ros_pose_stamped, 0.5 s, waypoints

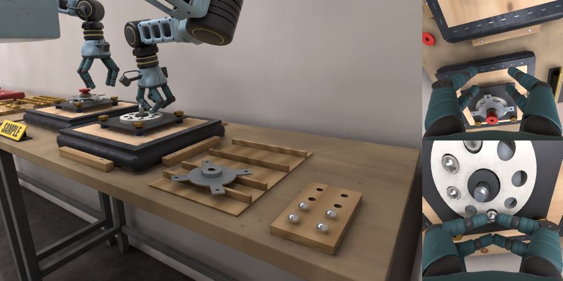R 417 -22 74, 14 -3 -99, 18 98 -1, 10, tips 19 -14 108, 19 12 108, -19 6 107, -19 -5 108. L 402 225 150, 0 0 -100, -98 21 0, 49, tips 18 33 131, 19 -33 131, -19 -33 131, -19 33 131. Base. Camera -182 -669 255, 76 58 -30, 60 -80 -3
right_pose: {position: {x: 0.4174, y: -0.0221, z: 0.0738}, orientation: {x: 0.088, y: 0.994, z: -0.009, w: 0.071}}
right_gripper: {position: 0.0097}
right_thumb: {thumb_x: 0.0185, thumb_y: -0.0140, thumb_z: 0.1082}
right_index: {index_x: 0.0186, index_y: 0.0120, index_z: 0.1083}
right_middle: {middle_x: -0.0186, middle_y: 0.0061, middle_z: 0.1074}
right_ring: {ring_x: -0.0186, ring_y: -0.0055, ring_z: 0.1076}
left_pose: {position: {x: 0.4025, y: 0.2252, z: 0.1501}, orientation: {x: -0.628, y: 0.778, z: -0.001, w: 0.001}}
left_gripper: {position: 0.0491}
left_thumb: {thumb_x: 0.0184, thumb_y: 0.0327, thumb_z: 0.1313}
left_index: {index_x: 0.0186, index_y: -0.0326, index_z: 0.1312}
left_middle: {middle_x: -0.0186, middle_y: -0.0327, middle_z: 0.1308}
left_ring: {ring_x: -0.0186, ring_y: 0.0326, ring_z: 0.1313}
base: {forward: 0.0000, left: 0.0000, turn_left: 0.000}

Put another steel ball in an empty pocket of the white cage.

right_pose: {position: {x: 0.4173, y: -0.0224, z: 0.0713}, orientation: {x: 0.087, y: 0.994, z: -0.006, w: 0.072}}
right_gripper: {position: 0.0000}
right_thumb: {thumb_x: 0.0185, thumb_y: -0.0103, thumb_z: 0.1061}
right_index: {index_x: 0.0186, index_y: 0.0063, index_z: 0.1041}
right_middle: {middle_x: -0.0186, middle_y: 0.0019, middle_z: 0.1036}
right_ring: {ring_x: -0.0186, ring_y: -0.0007, ring_z: 0.1043}
left_pose: {position: {x: 0.4025, y: 0.2253, z: 0.1500}, orientation: {x: -0.628, y: 0.778, z: 0.000, w: 0.001}}
left_gripper: {position: 0.0492}
left_thumb: {thumb_x: 0.0184, thumb_y: 0.0329, thumb_z: 0.1313}
left_index: {index_x: 0.0186, index_y: -0.0329, index_z: 0.1312}
left_middle: {middle_x: -0.0186, middle_y: -0.0327, middle_z: 0.1316}
left_ring: {ring_x: -0.0186, ring_y: 0.0322, ring_z: 0.1315}
